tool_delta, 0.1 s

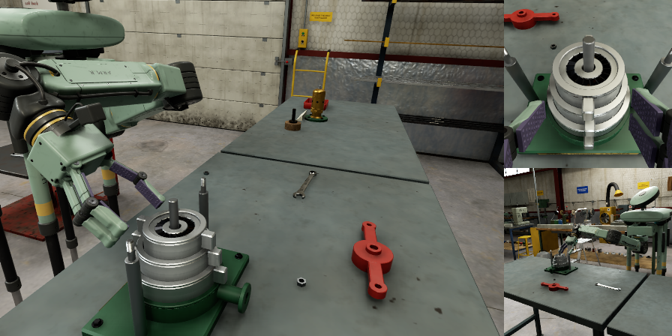R -153 235 390, 73 63 -24, -32 0 -95, 82. Base. Camera 359, 2 38 92, 100 -4 0

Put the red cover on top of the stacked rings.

R511500483500500500500 B500500500
